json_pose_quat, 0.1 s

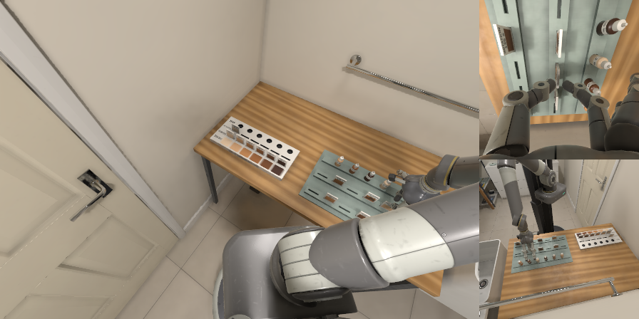R 277 -489 100, 8 -7 -99, 77 -63 11, 11, tips 0 -18 176, 30 125 157, 0 16 178, -30 124 157. Base. Camera 10 150 893, 55 -5 -84, -9 -100 0
{"arm": {"position": [0.277, -0.489, 0.100], "rotation": [0.050, 0.902, 0.429, 0.022], "gripper": 0.011, "thumb": [0.000, -0.018, 0.176], "index": [0.030, 0.125, 0.157], "middle": [0.000, 0.016, 0.178], "ring": [-0.030, 0.124, 0.157]}, "base": [0.000, 0.000, 0.000]}

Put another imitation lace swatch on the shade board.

{"arm": {"position": [0.278, -0.488, 0.094], "index": [0.030, 0.124, 0.157], "middle": [0.000, 0.015, 0.178]}}
